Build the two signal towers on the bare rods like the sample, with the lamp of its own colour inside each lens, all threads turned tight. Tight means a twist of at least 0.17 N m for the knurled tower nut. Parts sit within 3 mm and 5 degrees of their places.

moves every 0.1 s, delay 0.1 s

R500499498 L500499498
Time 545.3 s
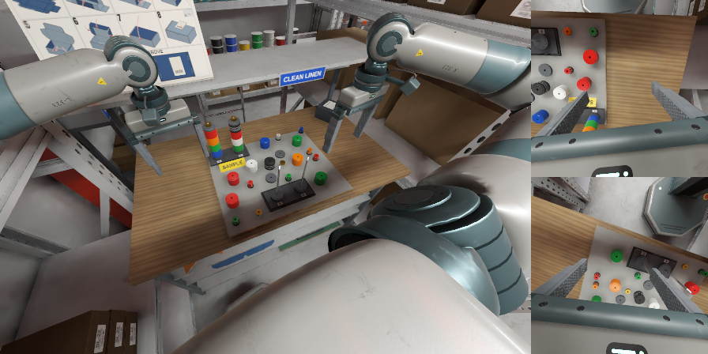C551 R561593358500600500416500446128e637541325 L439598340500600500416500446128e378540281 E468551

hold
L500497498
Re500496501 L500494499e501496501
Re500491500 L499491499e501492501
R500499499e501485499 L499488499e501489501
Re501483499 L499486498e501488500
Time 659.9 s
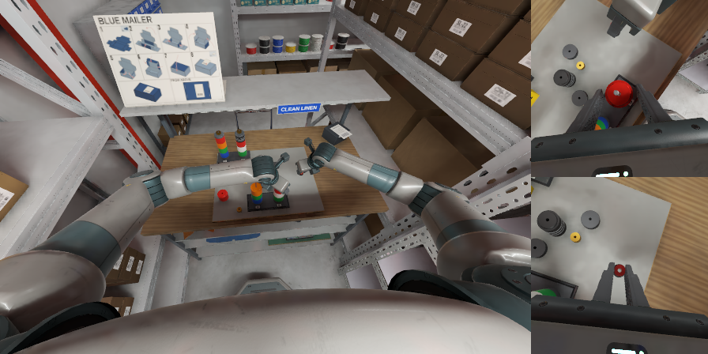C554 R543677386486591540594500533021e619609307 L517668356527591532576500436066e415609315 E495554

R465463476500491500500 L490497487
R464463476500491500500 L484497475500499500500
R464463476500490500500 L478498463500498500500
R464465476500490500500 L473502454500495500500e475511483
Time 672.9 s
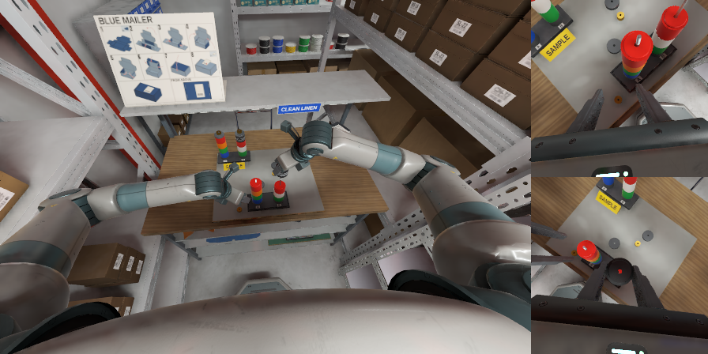C554 R515636356476591534582500557049e612598320 L474667343521591537587500451066e378605296 E495554

hold
hold
R500505499 L498502505501503500500
R500512500 L496505512501506500500
R500516500 L494509522500511500500
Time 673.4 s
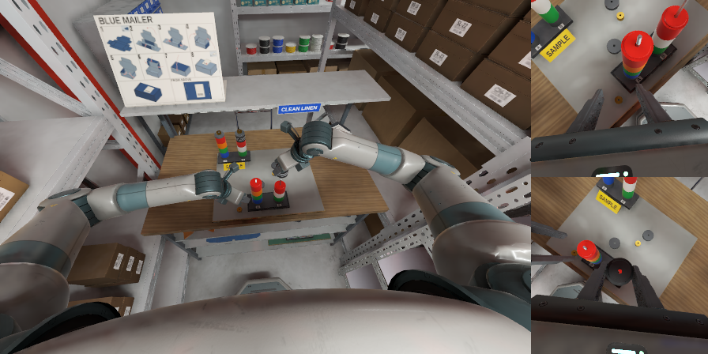C554 R515638356476591534582501557049e612599320 L473667345521591537586500449066e377604296 E495554

R500515499 L493512529500516500500
R500512499 L494514534500520500500
R500510499501500500500 L497515535500523500500e500481514
R500508499 L502514534500524500500e506482518
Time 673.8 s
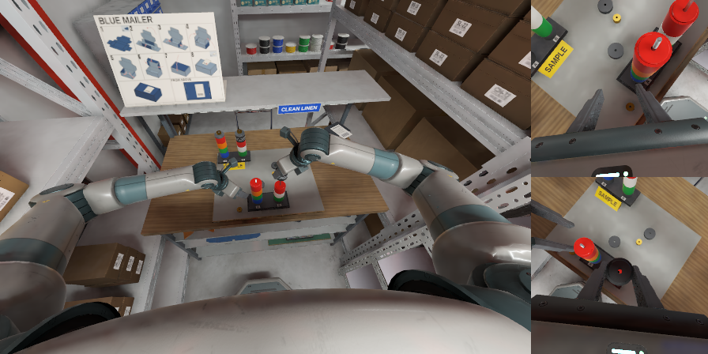C554 R515642356476591535582500557049e613601318 L472672355528591531574500432066e376599299 E495554

R500509498 L507514532501525500500e513485521
R500514498 L513514529501525500500
R500521499 L517514527501525499500
R500526499 L521515524500524500500
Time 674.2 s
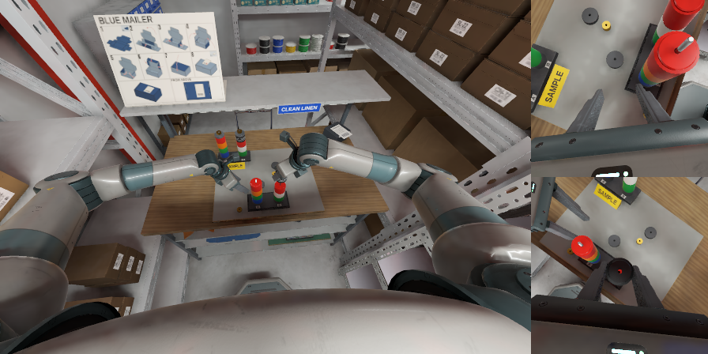C554 R515647356476591535582500557049e613604316 L475678365536591522552500414066e381595306 E495554

R500528499 L524515522500524500500
R500526498 L528517519500525500500
R501522499 L530518517501525500500
R500516498 L531519516501524500500
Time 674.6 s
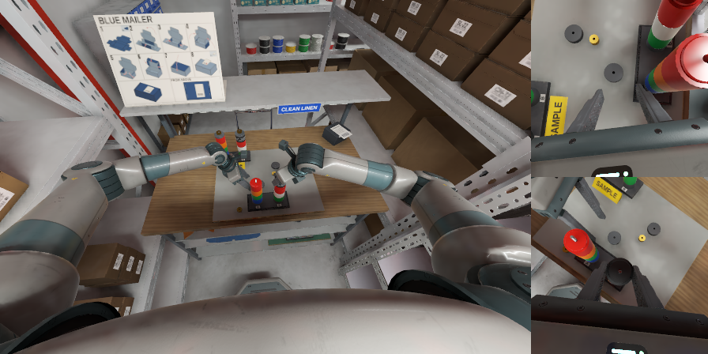C554 R515656356476591535582500557049e613608313 L483683372541591510526499403066e394596313 E495554

R500510499 L531520514501521500500
L527517512501517500500
R500502499500500500517 L521514509501512500500
L513508505501507500500
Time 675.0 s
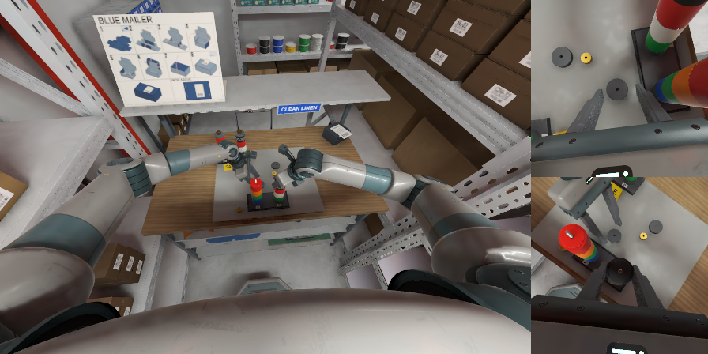C554 R515659356476590535582500557057e613609312 L492690377542591502505500400066e408599318 E495554

hold
hold
hold
hold
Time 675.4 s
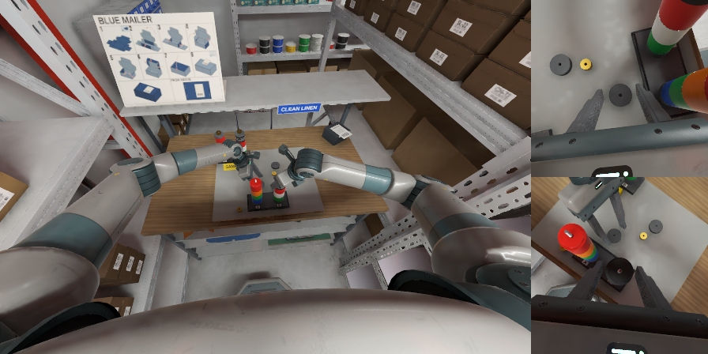C554 R515659356476591535582500557066e613609312 L494691378542591501502500400066e411600319 E495554

R499498499
R496496504
R492494512e491494511
R490493525
R491494536500501500500
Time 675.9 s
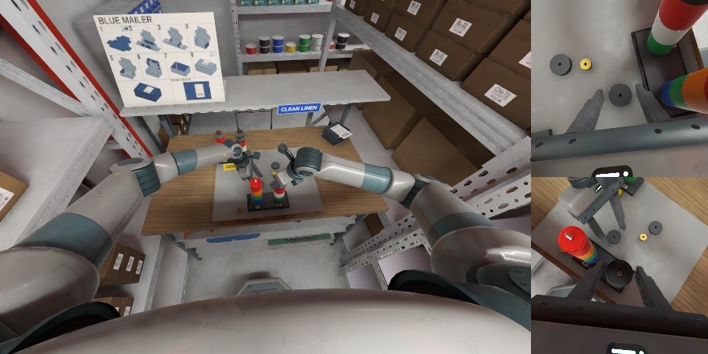C554 R514658358476591535582500557066e611608314 L494691378542591501502500400066e411600319 E495554

R500498546500504500500
R511504550500507500500
R525510552500510500500
R534515552501512500500
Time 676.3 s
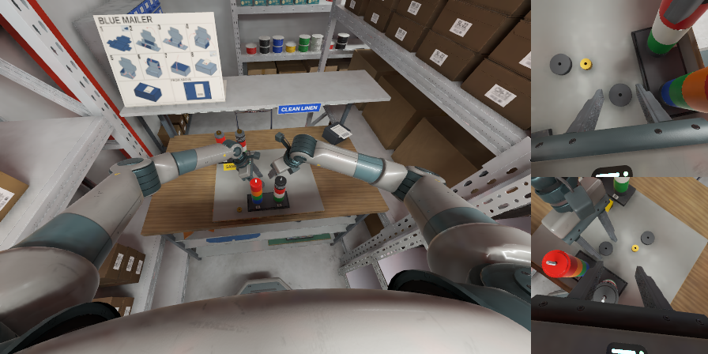C554 R515658373478591536585500553066e608606317 L494691378542591501502500400066e411600318 E495554

R538518549501512500500
R536518544501511500500
R529514534501508500500
R521510524501505500500
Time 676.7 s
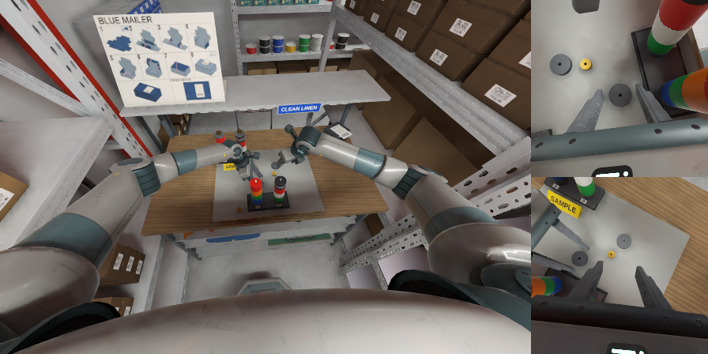C554 R525664388482591538591500543066e609605317 L494691378542591501502500400066e411600318 E495554

R512505513501503499500
hold
hold
hold
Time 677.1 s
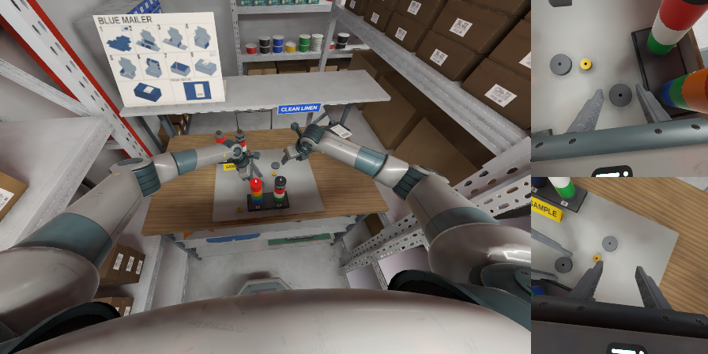C554 R530666395484591539592500538066e609605317 L494691378542591501502500400066e411600318 E495554

R499499499500500500500
hold
L499499499
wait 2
R496503502 L498503499
R493509506 L498507499
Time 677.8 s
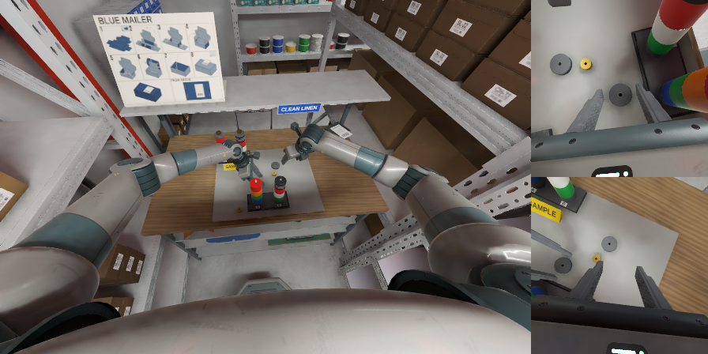C554 R530667395484591539592500538066e609605317 L494691378542591501502500400066e411600318 E495554

R486518513500499500500 L499510498
R480527518500498500500 L499509499
R474535524 L499506499
R471540527501497500500
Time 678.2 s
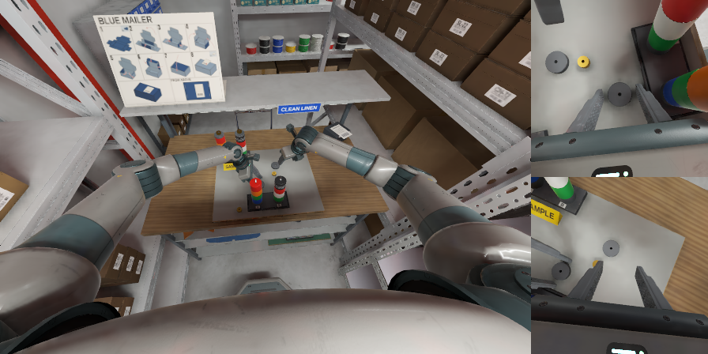C554 R526673400483591539592500539066e604607319 L494694378542591501502500400066e412601318 E495554

R471539527501497500500
R473536525 L500499499500500500478
R479528519501498500500
R485520513
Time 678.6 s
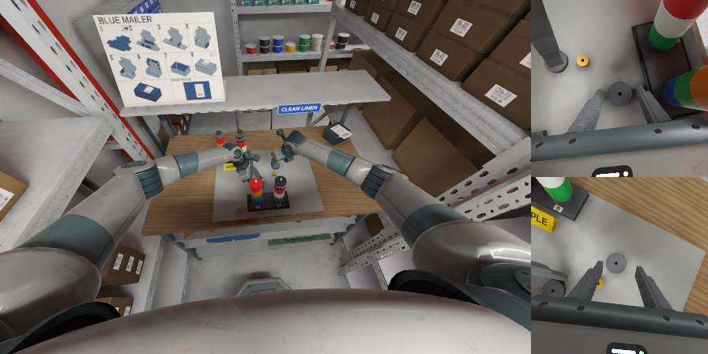C554 R516688409482591538591500542066e587612323 L494695378542591501502500400049e412602318 E495554

R492511507
hold
L500498498500500500494
L500497498
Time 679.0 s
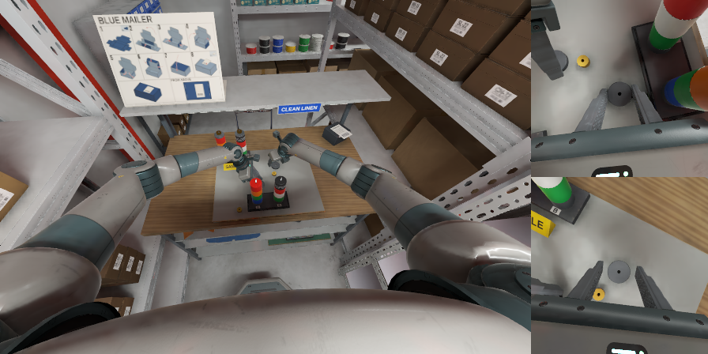C554 R514691411482591538590500543066e583612323 L494695378542591501502500400049e412602318 E495554

R500499499 L499491498
L499482498500499500500
L499470498500494500500
L500459497500488500500
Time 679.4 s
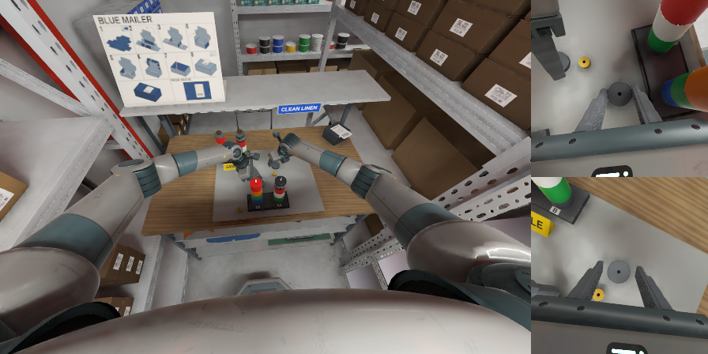C554 R514691411482591538590500543066e583612323 L494690377542591502504500400049e410599318 E495554

L500454495500482500500
L499453493500479499500
L499456492500477499500
L499459492500475499500
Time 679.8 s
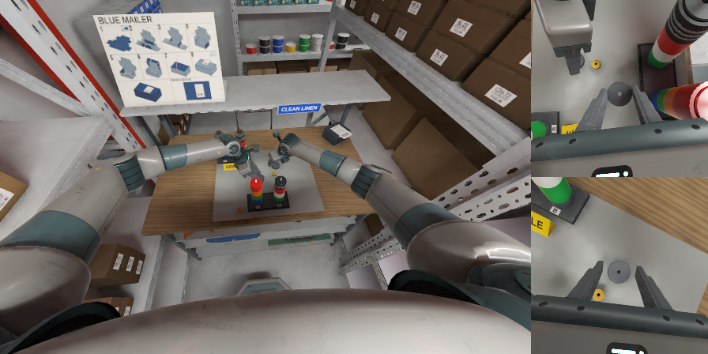C554 R514691411482591538590500543066e583612324 L494675376541591511526501403049e400592318 E495554

L499461492499475500500
L498463492499475500500
L498464491499475500500
L498465490500475500500
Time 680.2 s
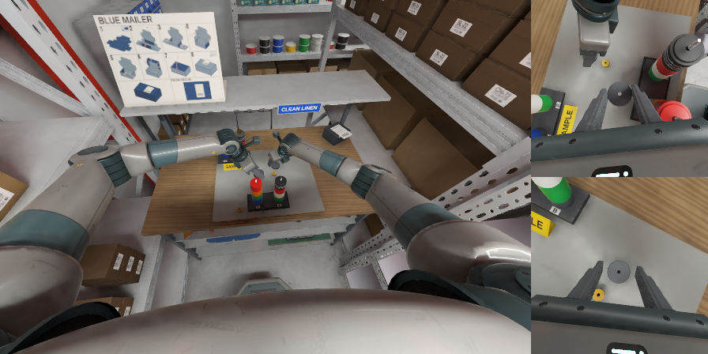C554 R514691411482591538590500543066e583612324 L493663374536591522552500415049e395588318 E495554

L497465489500474500500
L497465488500474500500e498491503
L497465487500475500500e501491504
L497466484500475500500e504492505
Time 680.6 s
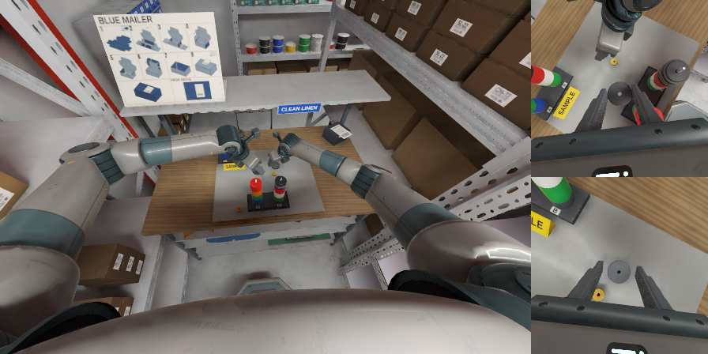C554 R514691411482591538590500543066e583612324 L492652370528591531575500433049e394585318 E495554

L497468479500475500500e506494505
L497470475500475500500
L497477469500476500500
L497485465500478500500
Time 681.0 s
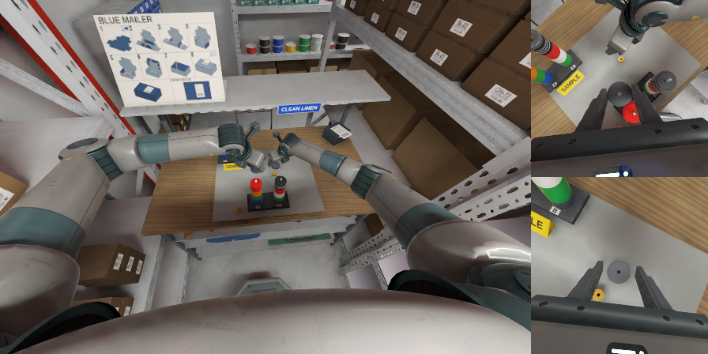C554 R514691411482591538590500543066e583612324 L491643364520591538589500454049e395583319 E495554

L498494466500482500500
L499499473500487500500
L499502483
hold
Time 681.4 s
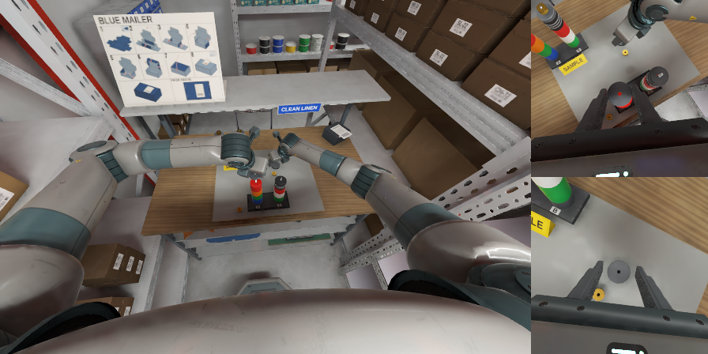C554 R514691411482591538590500543066e582612324 L491641354512590541596500473049e398587320 E495554

hold
L500499498
hold
hold
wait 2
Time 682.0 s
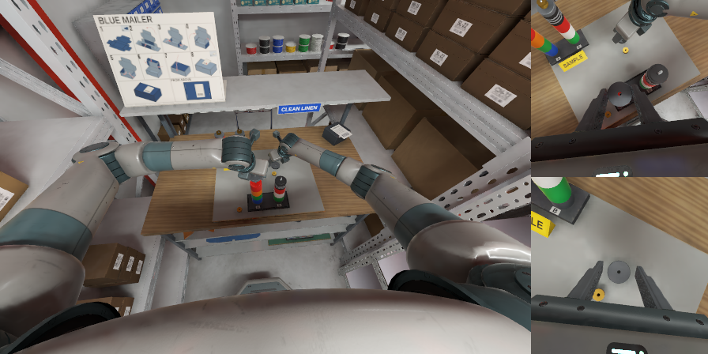C554 R514691411482591538590500543066e583612324 L491641353512591541596500473049e399587320 E495554

hold
L501499499
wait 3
R500503499 L499504498
R499508499 L499507497
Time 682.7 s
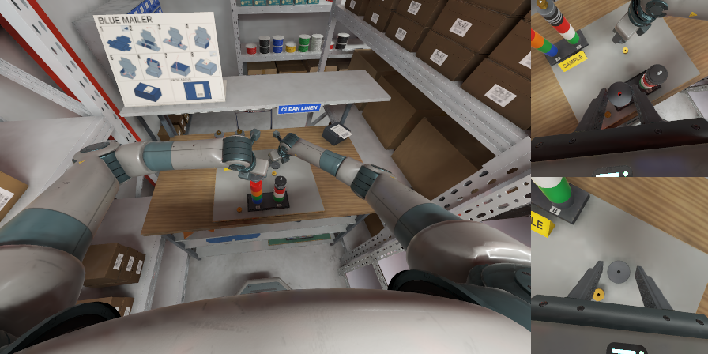C554 R514691412482591538590500543066e582612324 L491642353512591541596500473049e399587320 E495554

R499510499 L499510497
R499509499 L500509498
R500506499 L500509499
L500510499
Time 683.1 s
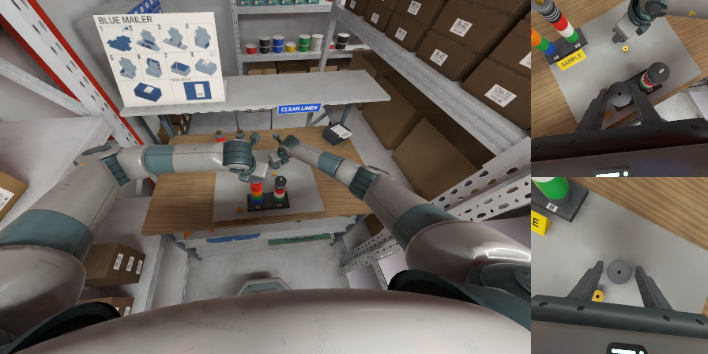C554 R514694412482591538590500543066e581614323 L491645353512591541596500473049e399589319 E495554

L500513499
R500499499500500500478 L500516498e500506497
L500514498
R499498499 L500511499
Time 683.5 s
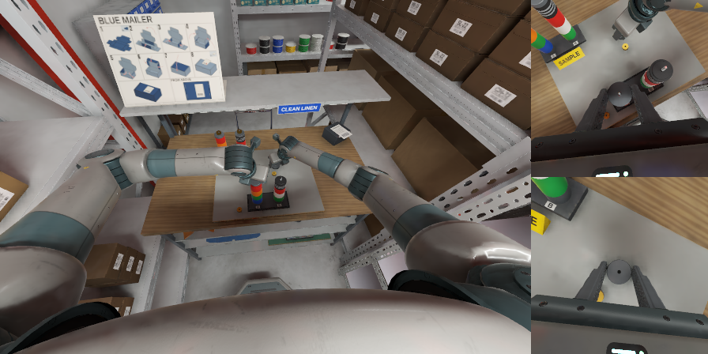C554 R514695412482591538590500543049e581614323 L491649353512591541596500473049e399591318 E495554

hold
L499503499500499500517
R500498499500500500494
L500499498
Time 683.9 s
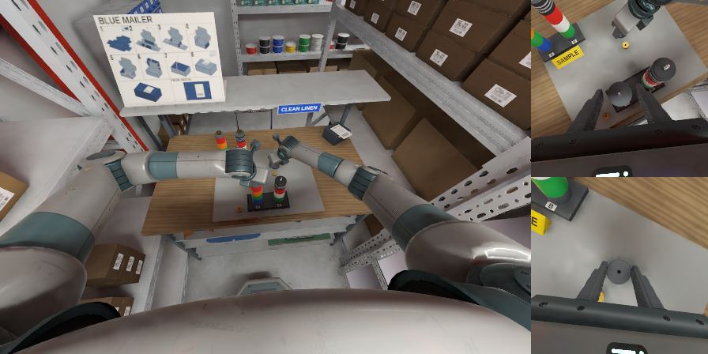C554 R513695412482591538590500543049e581614323 L491652353511591541596500474066e399592318 E495554

hold
R501498498
R500492497 L500499499
R500484496 L500499498
R500471490 L498500493
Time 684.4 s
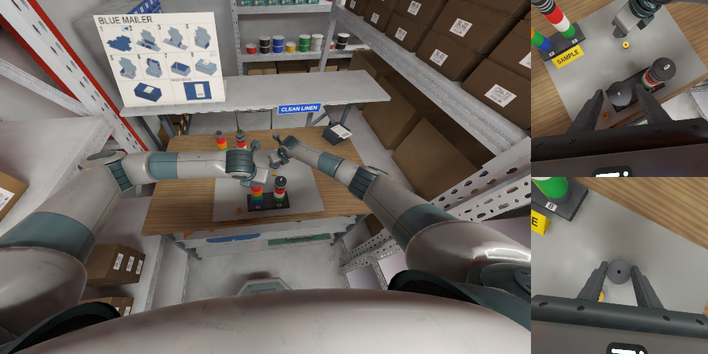C554 R514694411482591538590500543049e582613323 L491651353511591541597500474066e399592317 E495554

R500460483 L496502485
R500451473500499500500 L492514477499500501500
R500447465e530485500 L488528472497501501500
R499445459499498500500 L482544473491501503500
